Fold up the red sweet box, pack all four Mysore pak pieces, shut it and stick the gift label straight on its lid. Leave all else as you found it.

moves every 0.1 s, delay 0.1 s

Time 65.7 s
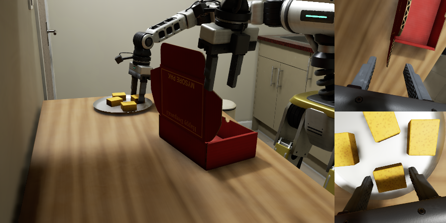C519 R473596572488599494453500588063e536519615 L530547431492599515587500550050e607499421

R500500500500500500497
R500500500
R500500500500500500497
hold
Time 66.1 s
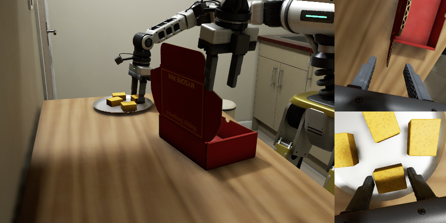C519 R473596572488599494453500588059e535519615 L530547431492599515587500550050e607499421

R500499500500500500497
hold
R500500500500500500497
hold
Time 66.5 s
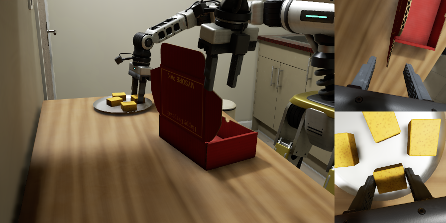C519 R473596571488599494453500588053e535519615 L530547431492599515587500550050e607499421

R500500500500500500497
hold
hold
R500497500
R500482500
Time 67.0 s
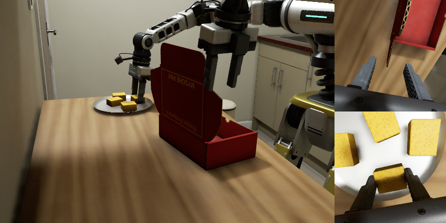C519 R473596571488599494453500588050e535519615 L530547431492599515587500550050e607499421

R501465498e503487507
R505457492e504483505
R511460483500499500500
R520472467
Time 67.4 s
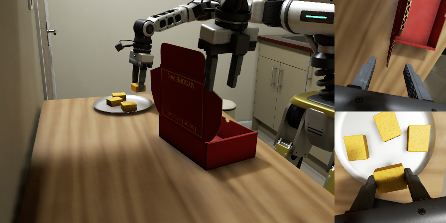C519 R474582569488599493453500588050e537515617 L530547431492599515587500550050e607499421

R528485454
R531492447
R532494446e488495480
R533495446e487493476
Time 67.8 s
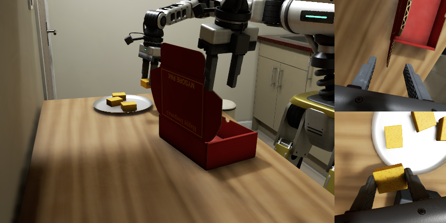C519 R486576550487599494452500588050e535512613 L530547430492599515587500550050e607499421

R533495446e486492471
R532496447500499500500
R531496446
R530497445
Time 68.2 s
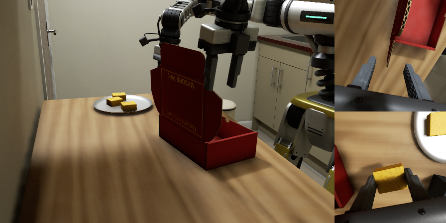C519 R500573527487599494452499588050e529509601 L530547431492599515587500550050e607499421

R528498444e489496453
R525500443e492495449
R523501442
R521502441500499499500
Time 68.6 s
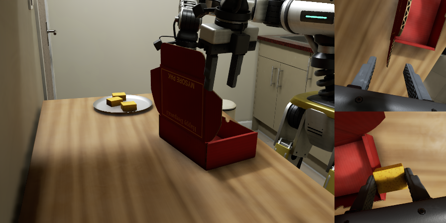C519 R512573504487599494452499588050e525508581 L530547431492599515587500550050e607499421

R519503440
R519504440499499500500e509505443
R519504440e515502443
R519504441 Le501498500
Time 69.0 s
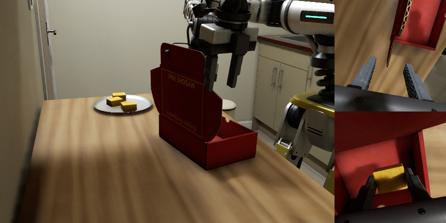C519 R521574478488599494451500587050e526509556 L530547430492599515587500550050e607499421

R518503445
R512501465
hold
R498500500
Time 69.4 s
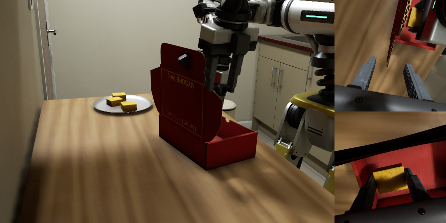C519 R528576460488599494451500587050e535511535 L531547430492599515587500550050e607499421

hold
R499503500
R499520499
R499538500
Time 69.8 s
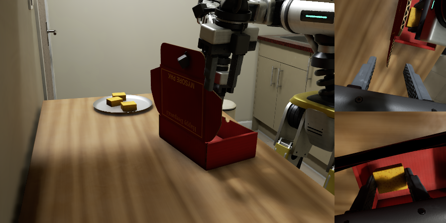C519 R527577460488599493451500587050e535511535 L530547430492599515587500550050e607499421

R500543500
R500536500
R501525500
R500515500500500500514
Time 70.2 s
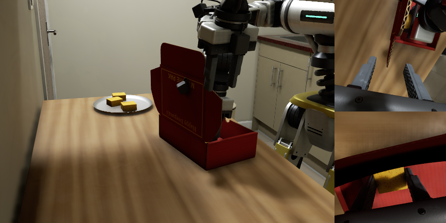C519 R527593460488599493450500587050e536521534 L530547430492599515587500550050e607499421

R500507500
R500502500
R500500500
R500496500
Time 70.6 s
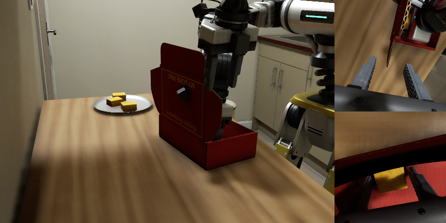C519 R527596460488599493450500587064e537523533 L530547431492599515587500550050e607499421

R500478500
R499458501e495474505
R497450509
R494455520500501500500
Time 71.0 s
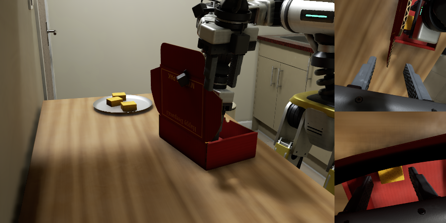C519 R527584460488599493450500587064e536518534 L530547431492599515587500549050e607498421

R488472537500502500500
R483487551500502500500
R481496559500502500500e482492558
R481497560501502499500e488491557
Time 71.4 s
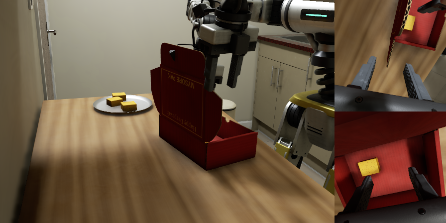C519 R521574477487599493452500588064e528510550 L530547430492599515587500550050e607498421

R481498559501502499500
R480498559500502500497
R477499558500502500496
R472500556501502500500e504501549
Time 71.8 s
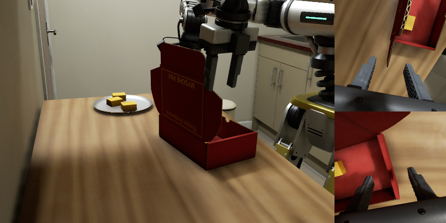C519 R513573502487599493455501589060e524508574 L530547430491599515587500550050e607499421

R467503552501502500497e507500544
R463505549501502500500e508503537
R458507546500503500500e508506530
R455507543500503500500e506504520
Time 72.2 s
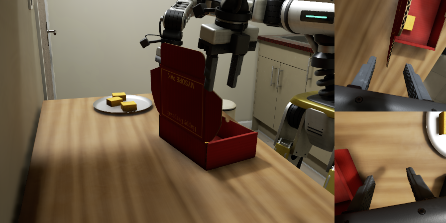C519 R498574524487599494458500591057e527509594 L530547431492599515587500550050e607499421

R455508542
R455507542501502500500
R455508542500502500500
R458507539500502500500
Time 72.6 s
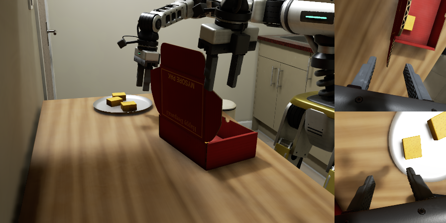C519 R478577542488599494461500592057e529511601 L530547431491599515587500550050e607499421

R473504525
R490501508
hold
hold
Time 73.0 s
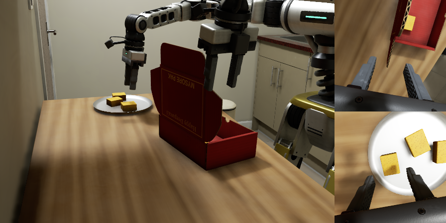C519 R469579551488599494462501592057e529514601 L530547430491599515587500550050e607499421

hold
hold
R498519499
R496537498500501500500e497512491
R496541498
